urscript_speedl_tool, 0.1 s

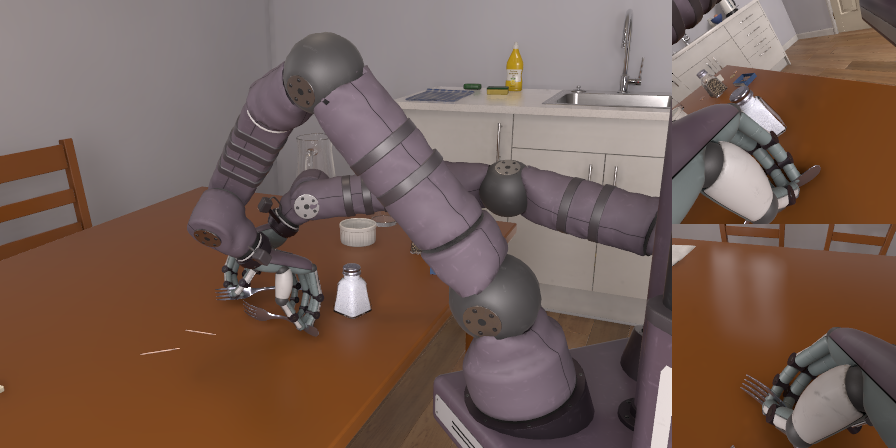R -207 521 1213, -27 86 -42, -75 8 65, 0, tips 22 39 138, 23 49 141, 5 40 137, -9 36 58, -23 36 52. L -70 519 1065, 17 99 -4, -78 10 -61, 0, tips 12 -37 139, 20 -48 141, 3 -47 140, -12 -47 136, -27 -45 121. Camera 540, -1 30 95, 100 3 0

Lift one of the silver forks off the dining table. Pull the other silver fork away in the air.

speedl(in_tool([0.000, 0.000, 0.000, 0.00, 0.00, 0.00]), a=5) # right
rq_move(255) # right
set_thumb([0.000, 0.000, 0.000]) # right
set_index([0.000, 0.000, 0.000]) # right
set_middle([0.000, 0.000, 0.000]) # right
set_ring([0.000, 0.000, 0.000]) # right
set_little([0.000, 0.000, 0.000]) # right
speedl(in_tool([0.000, 0.000, 0.000, 0.00, 0.00, 0.00]), a=5) # left
rq_move(255) # left
set_thumb([0.000, 0.000, 0.000]) # left
set_index([0.000, 0.000, 0.000]) # left
set_middle([0.000, 0.000, 0.000]) # left
set_ring([0.000, 0.000, 0.000]) # left
set_little([0.000, 0.000, 0.000]) # left
